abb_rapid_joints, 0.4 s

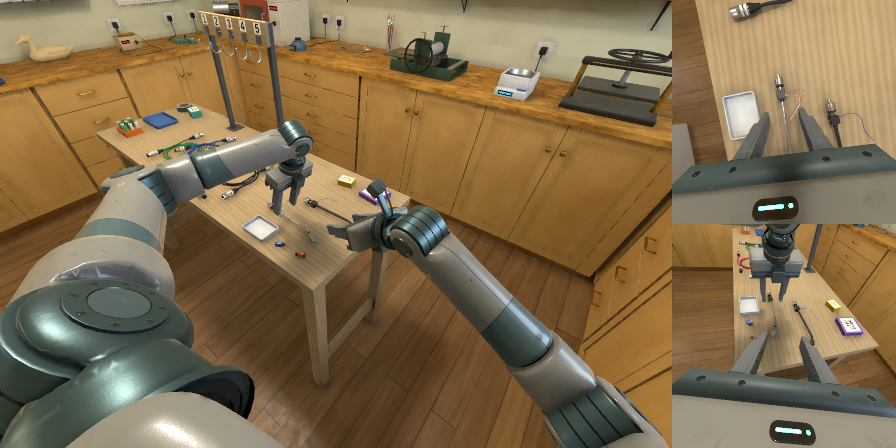R joints 54 -9 -68 94 -143 62 17, 534 372 948, 27 78 -56, 94 -34 -1, 60. L joints 47 66 -46 91 56 -98 -77, 569 630 852, 2 32 -95, 100 -5 1, 53. Torso joints 691. Camera 120 57 1422, 57 47 -67, 64 -77 0
T_ROB_R: MoveAbsJ [53.9,-9.1,-67.5,93.7,-142.9,61.6,16.7], vmax, fine, tool0;
T_ROB_R: g_MoveTo 59.6;
T_ROB_L: MoveAbsJ [47.0,66.0,-46.2,91.2,55.6,-97.6,-76.5], vmax, fine, tool0;
T_ROB_L: g_MoveTo 53.0;
Set_torso [690.7];

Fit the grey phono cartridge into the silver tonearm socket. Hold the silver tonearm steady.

T_ROB_L: MoveAbsJ [51.6,67.5,-44.6,90.3,57.5,-102.0,-80.4], vmax, fine, tool0;
T_ROB_L: g_MoveTo 60.1;
